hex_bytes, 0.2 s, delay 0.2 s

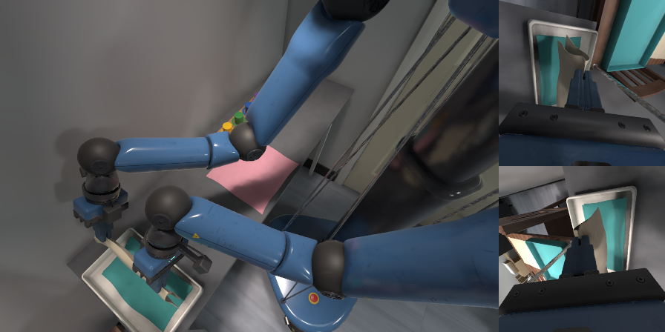R -359 569 189, -29 87 -40, 50 49 71, 2. L -203 571 81, -28 87 -41, -50 -49 -71, 2. Base. Camera 748, -1 83 56, 100 1 0

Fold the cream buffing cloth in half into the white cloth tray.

8027508B88357EA808FFF7F58B98C37DA7F97F9F68800800800
